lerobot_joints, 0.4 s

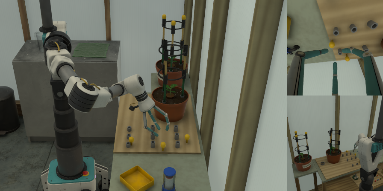R joints 88 74 -117 133 39 -69 33, 515 -345 929, 44 -15 -89, 69 69 23, 52, tips 0 -32 199, 28 16 200, -28 16 199. Torso joints 424. Base. Camera 254 -1845 2074, 10 85 -52, 99 -11 0
{"j1.pos": 88.4, "j2.pos": 73.6, "j3.pos": -117.3, "j4.pos": 133.5, "j5.pos": 38.7, "j6.pos": -68.9, "j7.pos": 32.7, "grip.pos": 29, "thumb_x.pos": 0.0, "thumb_y.pos": -32.1, "thumb_z.pos": 199.2, "index_x.pos": 27.9, "index_y.pos": 16.1, "index_z.pos": 199.6, "middle_x.pos": -27.9, "middle_y.pos": 16.0, "middle_z.pos": 199.3, "t1.pos": 423.8, "forward.pos": 0.0, "left.pos": 0.0, "turn_left.pos": 0.0}

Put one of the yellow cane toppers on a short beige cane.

{"j1.pos": 86.0, "j2.pos": 74.2, "j3.pos": -120.8, "j4.pos": 130.7, "j5.pos": 32.5, "j6.pos": -64.2, "j7.pos": 34.9, "grip.pos": 30, "thumb_x.pos": 0.0, "thumb_y.pos": -31.8, "thumb_z.pos": 199.4, "index_x.pos": 28.2, "index_y.pos": 16.3, "index_z.pos": 199.7, "middle_x.pos": -28.4, "middle_y.pos": 15.8, "middle_z.pos": 199.5, "t1.pos": 423.4, "forward.pos": 0.0, "left.pos": 0.0, "turn_left.pos": 0.0}
